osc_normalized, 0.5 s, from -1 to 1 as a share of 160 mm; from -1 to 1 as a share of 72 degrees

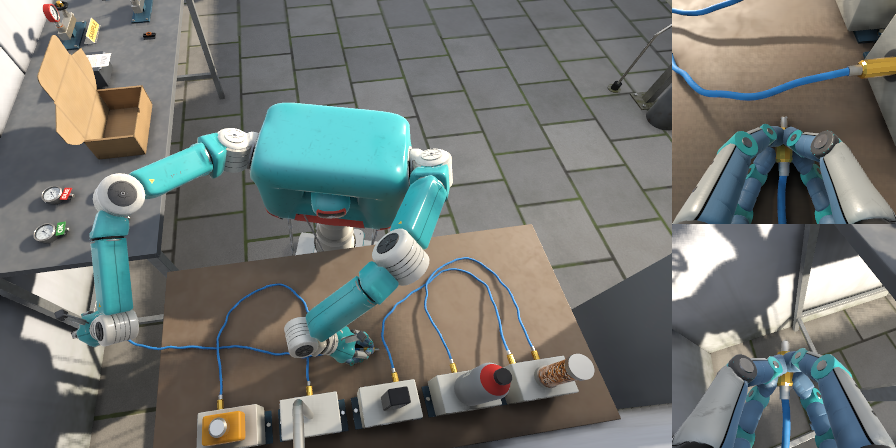R 546 -562 62, -5 -76 -65, -68 51 -54, 7, tips 0 -4 121, 6 0 122, 0 17 122, -14 0 122. L 489 157 20, -12 74 -66, 62 57 53, 11, tips 0 6 124, 7 0 124, 0 -18 123, -18 0 123. Base. Camera 705 107 1036, -49 -7 -87, -14 99 0

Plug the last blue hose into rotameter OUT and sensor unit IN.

[-0.056, 0.015, 0.027, 0.000, 0.000, 0.000, 1.00, 0.000, 0.000, 0.000, 0.000, 0.000, 0.000, 0.000, 0.000, 0.000, 0.000, 0.000, 0.000, -0.008, -0.016, 0.053, 0.000, 0.000, 0.000, 1.00, 0.000, -0.048, -0.037, -0.071, 0.000, -0.055, 0.000, 0.077, -0.049, 0.077, 0.000, -0.049, 0.000, 0.000, 0.000]
